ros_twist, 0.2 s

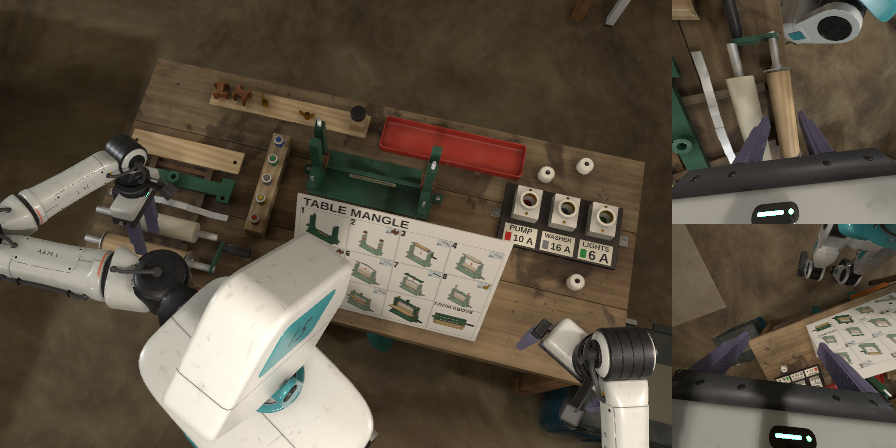R 393 -310 1150, 0 0 -100, 0 100 0, 128. L 76 467 866, -33 -19 -93, -80 -46 38, 53. Base. Camera 94 -146 2214, 21 24 -95, 70 -71 -3

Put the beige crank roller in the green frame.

right_twist: {linear: {x: 0.000, y: 0.000, z: 0.000}, angular: {x: 0.00, y: 0.00, z: 0.00}}
right_gripper: {position: 0.128}
left_twist: {linear: {x: -0.036, y: -0.023, z: -0.091}, angular: {x: 0.00, y: 0.00, z: 0.00}}
left_gripper: {position: 0.053}
cmd_vel: {linear: {x: 0.000, y: 0.000}, angular: {z: 0.00}}
